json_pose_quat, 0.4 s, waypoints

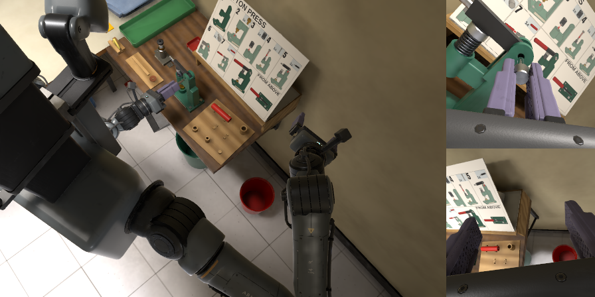R 442 -393 488, 80 13 -59, -4 -96 -26, 94. L 482 118 194, 96 -30 0, -24 -78 57, 16. Base. Camera -13 -372 1310, 32 17 -93, 54 -84 3
{"right": {"position": [0.442, -0.393, 0.488], "rotation": [0.110, -0.889, 0.074, -0.439], "gripper": 0.094}, "left": {"position": [0.482, 0.118, 0.194], "rotation": [0.311, 0.700, 0.110, 0.634], "gripper": 0.016}, "base": [0.000, 0.000, 0.000]}

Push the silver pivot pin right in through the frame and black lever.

{"left": {"position": [0.492, 0.114, 0.194], "rotation": [0.312, 0.697, 0.109, 0.636], "gripper": 0.000}}
